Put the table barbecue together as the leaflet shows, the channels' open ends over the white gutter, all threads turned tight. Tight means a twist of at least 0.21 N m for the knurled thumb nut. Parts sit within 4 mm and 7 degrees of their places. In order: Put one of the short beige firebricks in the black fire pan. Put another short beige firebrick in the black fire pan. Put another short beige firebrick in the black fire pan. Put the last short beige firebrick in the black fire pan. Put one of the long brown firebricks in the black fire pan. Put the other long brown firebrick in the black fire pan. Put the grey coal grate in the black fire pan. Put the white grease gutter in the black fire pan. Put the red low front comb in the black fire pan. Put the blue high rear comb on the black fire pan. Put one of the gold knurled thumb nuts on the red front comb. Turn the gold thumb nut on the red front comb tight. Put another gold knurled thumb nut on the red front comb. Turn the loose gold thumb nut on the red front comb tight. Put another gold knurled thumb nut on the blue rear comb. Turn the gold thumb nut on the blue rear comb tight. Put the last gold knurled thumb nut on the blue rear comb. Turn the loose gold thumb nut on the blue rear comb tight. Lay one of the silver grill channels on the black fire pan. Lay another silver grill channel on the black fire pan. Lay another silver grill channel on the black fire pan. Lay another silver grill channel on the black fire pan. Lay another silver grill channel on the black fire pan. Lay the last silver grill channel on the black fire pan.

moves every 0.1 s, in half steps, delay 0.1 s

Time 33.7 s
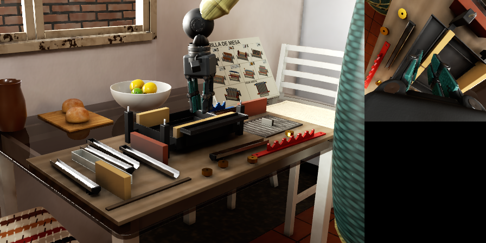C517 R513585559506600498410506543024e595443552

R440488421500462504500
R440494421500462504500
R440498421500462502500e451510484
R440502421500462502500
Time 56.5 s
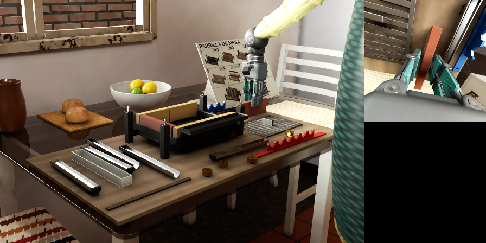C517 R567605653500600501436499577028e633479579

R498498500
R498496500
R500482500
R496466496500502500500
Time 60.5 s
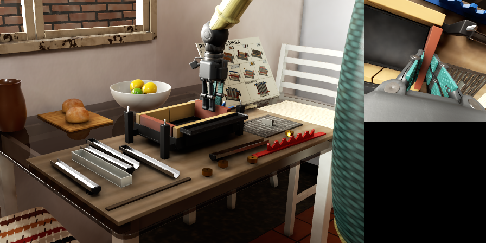C517 R526598605500600501573500568018e584449552

hold
hold
hold
R500500500500500500510
R500500500500500500508
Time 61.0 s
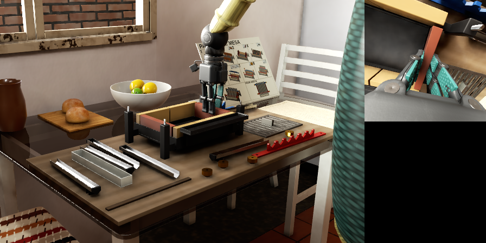C517 R526599605500600501573500568018e583449552

hold
hold
R500492498
R500480498
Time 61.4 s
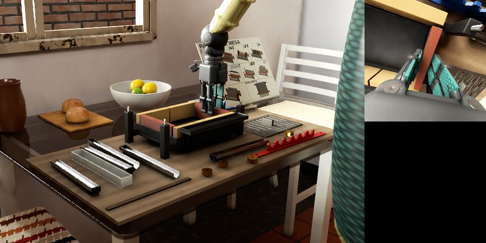C517 R526599606500600501573500568026e583449552

R500466498
R500458498
R516458503
R543464512
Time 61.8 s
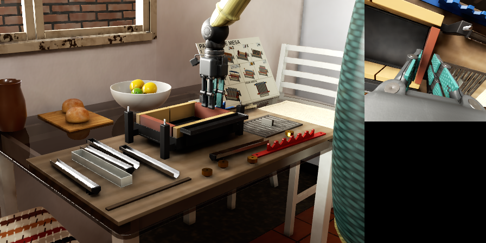C517 R526593605500600501573500568026e585445550

R569468521e564476507
R581468524
R585474524
R587490524
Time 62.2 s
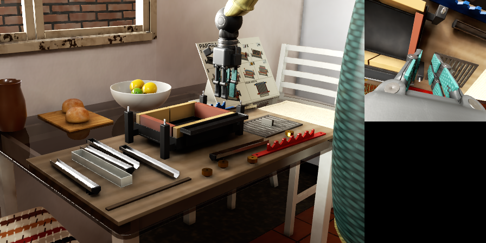C517 R539585609500600501573500568026e598440550

R583516524
R577542524
R573558524
R571562521500500498500
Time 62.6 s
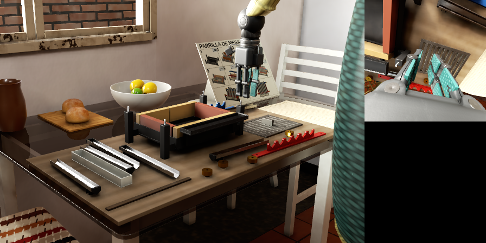C517 R557588615500600501573500568026e609440554

R565556517
R557548515
R545536512
R530524507
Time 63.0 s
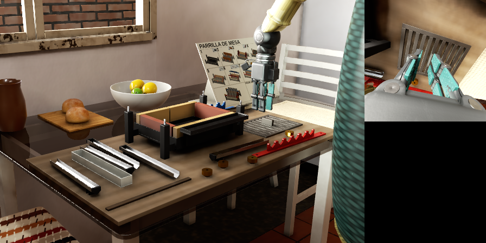C517 R573602619500600500573499568026e616448562

R518514505
hold
hold
hold
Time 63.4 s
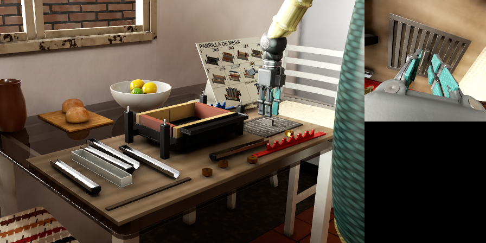C517 R576604621500600501573499568026e617449563

R500512498
R500526500500500498500
R500532500
R500530500
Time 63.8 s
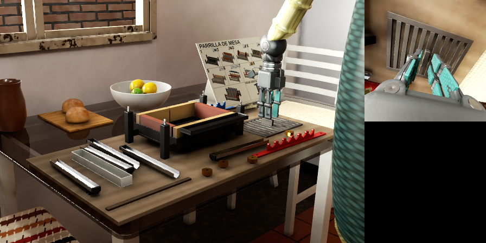C517 R576608621501600500573499568026e615452564

R500522498e501518512
R500512498
R500506498
hold
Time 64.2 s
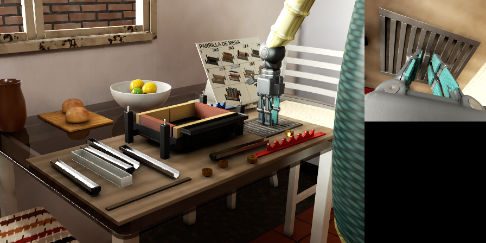C517 R576612621501600501573499568026e615455566

hold
hold
R500498500500500500474
hold
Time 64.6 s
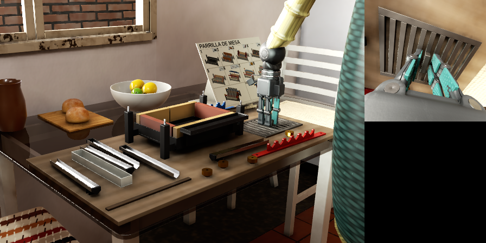C517 R576613621501600501573499568026e615455566

hold
hold
R500498498
R500486498
R500470498
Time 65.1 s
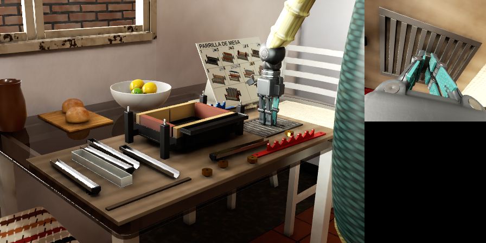C517 R576613621501600500573499568012e615454566

R498450498
R496434498
R492418496
R486410493
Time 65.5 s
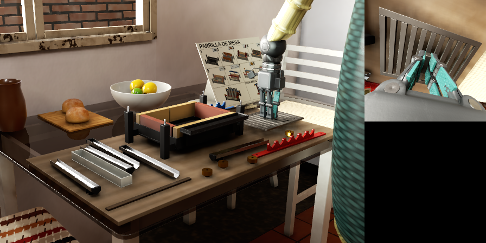C517 R576605621501600500573499568012e617449563

R482404491
R479400487
R473404485
R463418480
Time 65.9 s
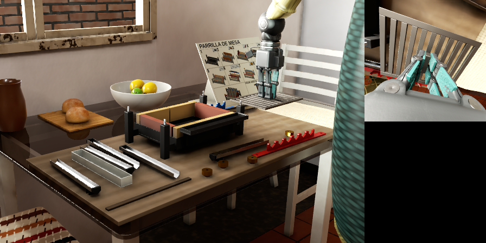C517 R573586619501600500573499568012e620438554

R439452471e475478475
R418484462
R410500456
R408500454
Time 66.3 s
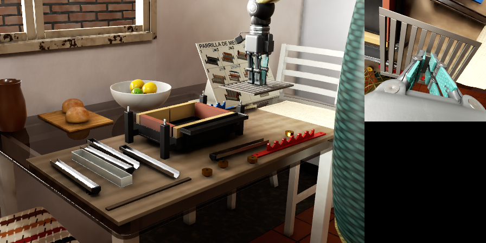C517 R558577612502600500573499568012e610432547

R410496454
R410496454500502502500
R410498456
R410500456
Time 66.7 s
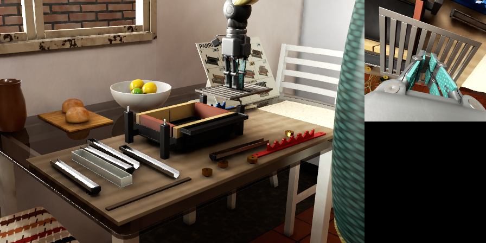C517 R538578602501600500574499567012e595433543

R410498454
R412498454e439510479
R414502456e441514481
R418512458e441520485
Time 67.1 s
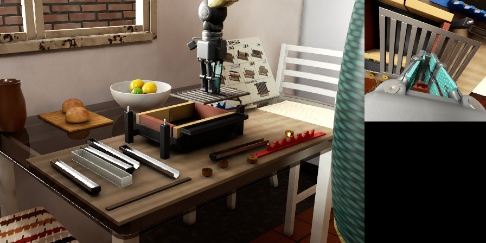C517 R521579594501600500574499567012e585435540

R436526467e446526491
R455538476e454530500
R473534487e468526502
R482520491e480518503
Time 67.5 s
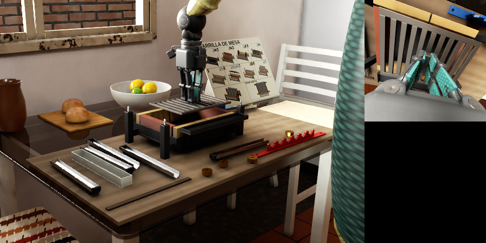C517 R506586586501600500574499567012e573440538

R494506494e492508502
Re498502500
hold
hold
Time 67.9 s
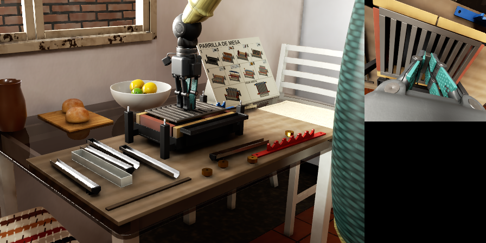C517 R504590585501600500574499568012e570443538

R500492500
hold
hold
hold
hold
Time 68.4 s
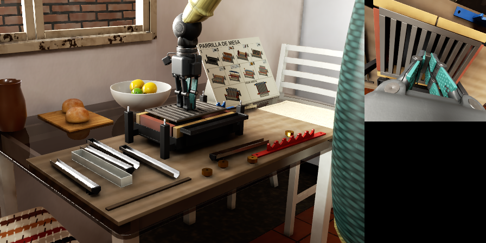C517 R504590585501600500574499568012e570443538

R500494498
R500500498
R500512498
R500522498
R502528500
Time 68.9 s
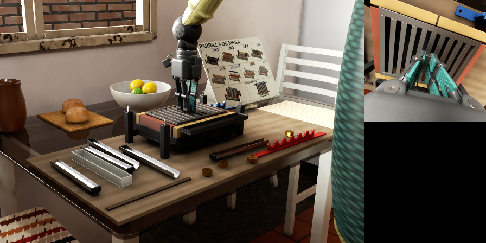C517 R504593585501600500574499568012e569444538

R502532498
R500528498
R500522498
R500514498
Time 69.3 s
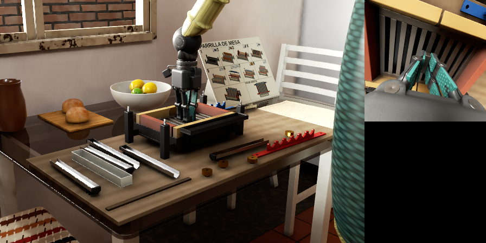C517 R504601585501600500574500568012e566449540

R500506498
R500498498
hold
hold
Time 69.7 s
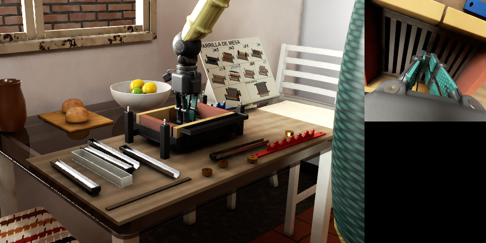C517 R504603585501600500574499568012e565451541

R500498500500500500529
hold
hold
hold
hold
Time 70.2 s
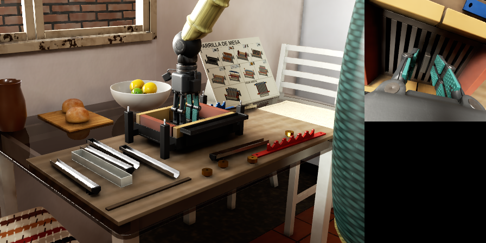C517 R504603585501600500574500568041e565451541

hold
R500488498
R500466498
R495452486
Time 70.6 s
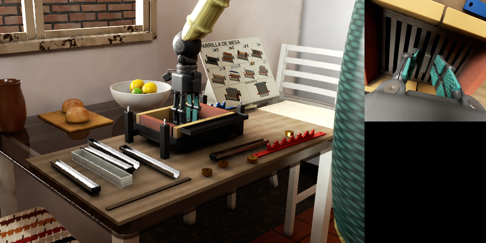C517 R504602585501600500574500568041e565450541

R484450461
R475456439e492462458
R468458424e486462449
R464458418e485462445
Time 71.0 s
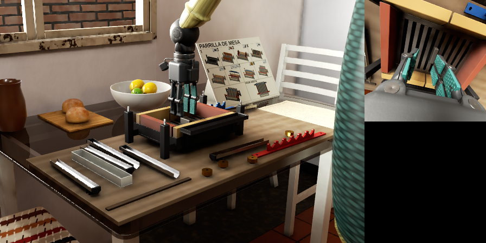C517 R501592578500600500574500567041e566443534

R464458418e485464443
R464464416e483470443
R462480414e477480445
R462492412e471486447
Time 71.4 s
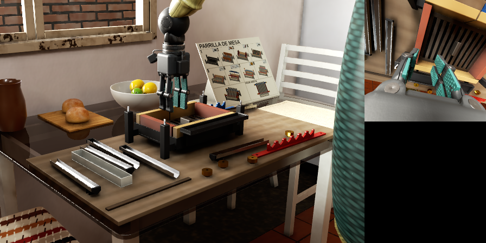C517 R492583558500600501574499567041e560434519

R460498410e468490448
R460500410e469494446
R460500408e469496446
R462510412500500500500e466502450
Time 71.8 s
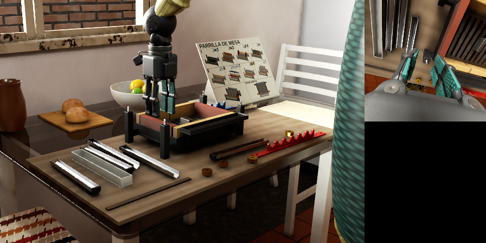C517 R484583538501600500574499567041e553432506

R464528418
R466546420
R466550424
R466552422
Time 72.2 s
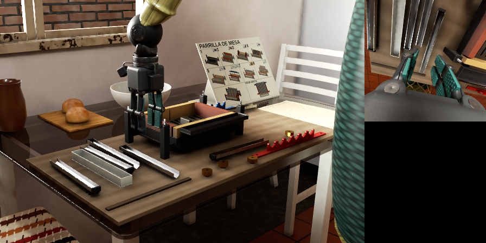C517 R477589522501600501574499567041e546435499

R466550424
R469548428
R475542437e469530480
R480532451e482526505
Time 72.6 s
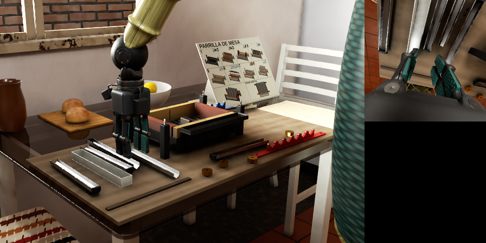C517 R469600506501600500574499568041e535442489

R486522467e489520516
R491512482e495512514
Re500504508
hold
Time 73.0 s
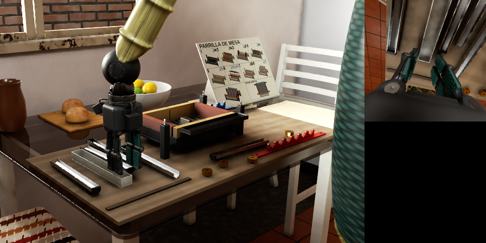C517 R466605498501600500574499568041e532447490

hold
hold
hold
hold
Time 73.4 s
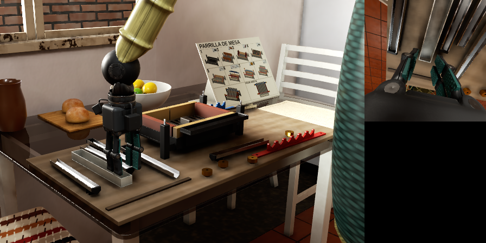C517 R466605498500600500574500568041e532447491

R500502500
hold
hold
hold
R502510500
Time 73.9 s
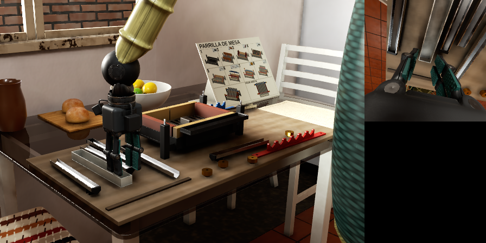C517 R466606498500600500574500568041e532447491

R500522500
R500528500
R500524500
R500516500
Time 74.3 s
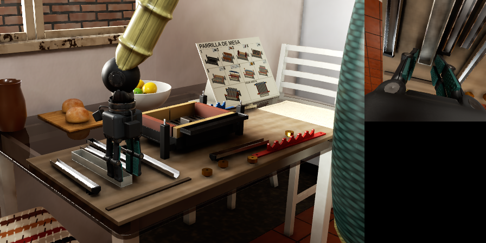C517 R466610498501600500574500568041e530450491

R500512500
hold
hold
hold
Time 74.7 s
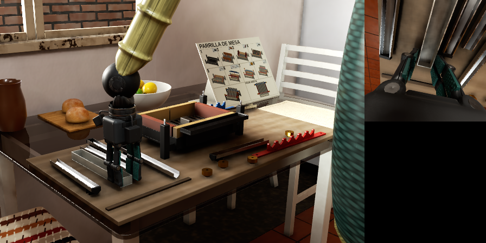C517 R466613498501600500574500568041e529452491

hold
R500500500500500500482
hold
hold
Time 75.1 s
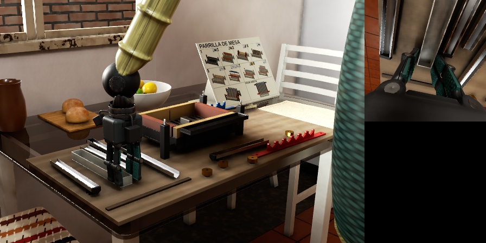C517 R466612498500600500574500568035e529452491

hold
R498498498
R494496494e500500502
R489496487e500502504
R486498489e500504506
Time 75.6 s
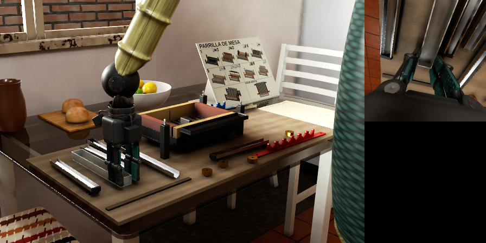C517 R465612497501600500574500567034e529452491

R490502492e498506504
Re500502504
hold
hold
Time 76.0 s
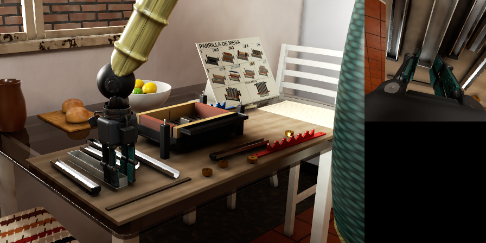C517 R463612496501600500574500567034e528453493

R500500498500500500510
R500498498500500500507
hold
R500500500
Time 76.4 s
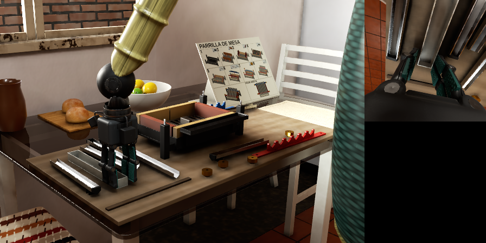C517 R463612496501600500574500567044e528453493

hold
R494500506
R489500512
R483500519
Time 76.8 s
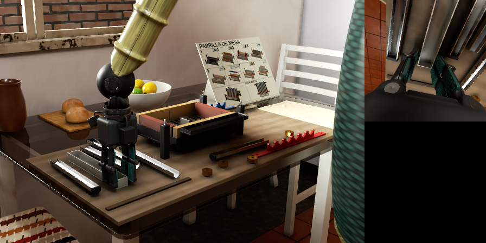C517 R463612496500600500574500568041e528453493

R477500525
R472498531
R468498535
R468500537
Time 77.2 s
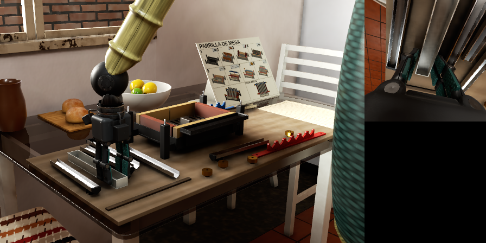C517 R458612501501600500574500568041e528456496

R466500536
R466500536
R468500535
R470500531
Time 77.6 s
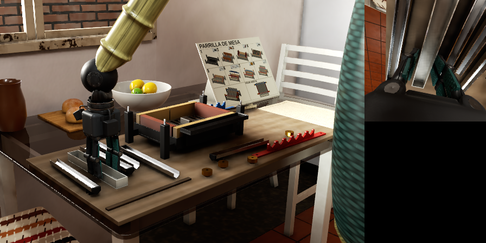C517 R451612509501600500574500568041e526461501

R475500527
R483500519e499514514
R489498514e501508512
R496498506
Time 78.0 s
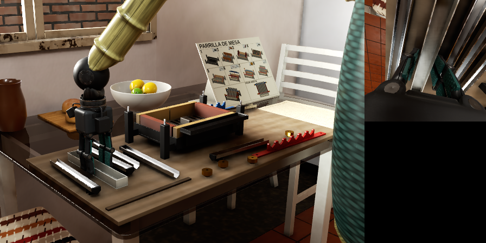C517 R446612515501600500574499568041e526465504

hold
hold
hold
R500500500
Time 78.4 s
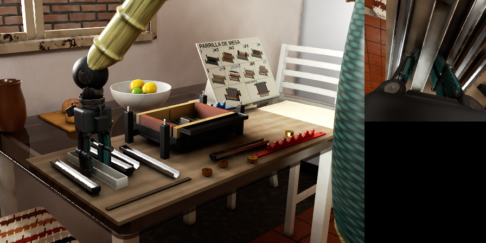C517 R445612516501600500574500568041e526466505

R500500500500500500460
hold
hold
hold
R500490500
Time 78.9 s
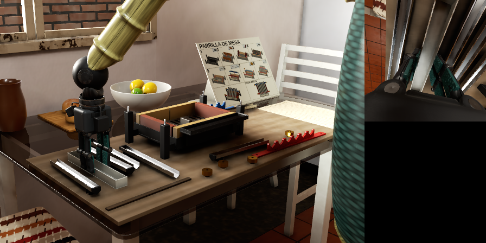C517 R445612516501600500574500568034e526466505

R500472500
R512454505500492500500
R531444516500482500500
R551442528500472500500
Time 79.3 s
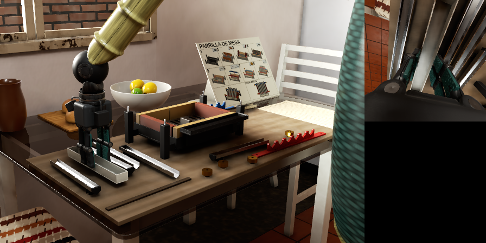C517 R446607516501600500572499569034e528462505

R562442537500466500500
R570442541500462500500
R572440540500460498500
R572440540500460498500e580452554
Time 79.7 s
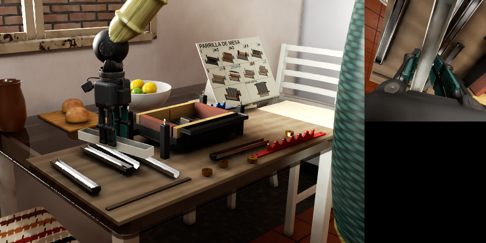C517 R458595524500600501553499585034e541449513

R570440539500462498500
R572448542498462500500
R576460542498458498500
R580474544500456498500
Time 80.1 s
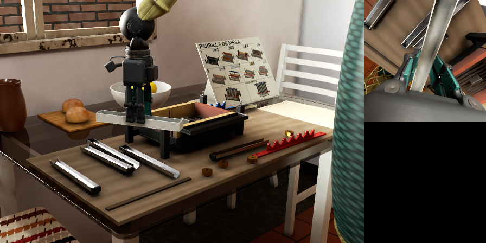C517 R474583532500600501526499597034e559439524

R582488548500454500500
R586496548500452500500e585498562
R588498550500452498500e587502562
R588498550500452498500e587504556
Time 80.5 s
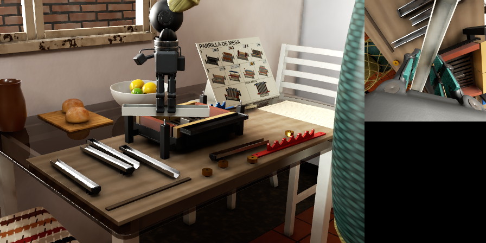C517 R492580543500600501491499600034e577436536

R586500546500454498500e590506552
R584500546500454500500e594510551
R586498548500452500500e598512547
R578510542500458498500e580518542
